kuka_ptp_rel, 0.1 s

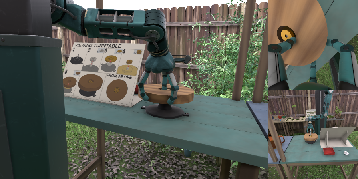R joints 97 4 85 49 -74 102, 142 -370 86, 17 -9 -98, -87 45 -19, 87, tips 0 -61 152, 41 24 153, -41 24 153. Torso joints 843. Base. Camera -452 -240 239, 97 -7 -22, -6 -100 3

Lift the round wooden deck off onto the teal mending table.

GRIP(67.1)
SET_thumb({thumb_x 0.0, thumb_y 10.0, thumb_z -2.0})
SET_index({index_x -11.4, index_y -6.2, index_z -5.0})
SET_middle({middle_x 11.5, middle_y -7.3, middle_z -5.1})
